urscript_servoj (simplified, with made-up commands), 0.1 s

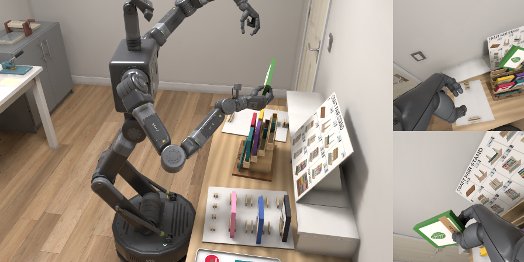R joints 39 42 -36 114 24 -32 139, 563 -108 382, 43 90 13, 89 -39 -24, 11, tips 14 35 124, 23 60 125, 6 61 125, -10 43 56, -22 42 51. L joints 128 49 -100 78 112 -80 37, 512 246 506, -18 -34 -92, -98 5 18, 28, tips 15 -25 124, 24 -68 126, 6 -68 125, -10 -40 66, -21 -39 60. Torso joints 377. Base. Camera 307 -1507 1128, -3 82 -57, 100 2 -1
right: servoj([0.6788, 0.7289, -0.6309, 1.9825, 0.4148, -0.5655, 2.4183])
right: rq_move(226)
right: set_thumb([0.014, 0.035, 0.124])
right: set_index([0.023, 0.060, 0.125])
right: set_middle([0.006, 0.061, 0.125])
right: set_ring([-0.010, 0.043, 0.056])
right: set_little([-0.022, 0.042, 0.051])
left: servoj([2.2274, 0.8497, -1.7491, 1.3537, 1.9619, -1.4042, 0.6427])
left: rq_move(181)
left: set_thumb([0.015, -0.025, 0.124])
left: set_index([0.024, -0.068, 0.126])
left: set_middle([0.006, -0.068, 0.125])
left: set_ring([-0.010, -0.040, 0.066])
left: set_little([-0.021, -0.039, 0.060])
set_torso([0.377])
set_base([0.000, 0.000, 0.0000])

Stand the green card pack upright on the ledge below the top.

right: servoj([0.6006, 0.5230, -0.5813, 2.0064, 0.2403, -0.6132, 2.4989])
right: rq_move(255)
right: set_thumb([0.018, 0.060, 0.114])
right: set_index([0.021, 0.048, 0.120])
right: set_middle([0.005, 0.051, 0.121])
right: set_ring([-0.011, 0.042, 0.056])
right: set_little([-0.021, 0.041, 0.052])
left: servoj([2.2087, 0.7320, -1.7242, 1.1918, 2.0204, -1.4275, 0.6313])
left: set_middle([0.006, -0.069, 0.125])
left: set_ring([-0.010, -0.040, 0.065])
set_base([0.000, 0.000, 0.0001])
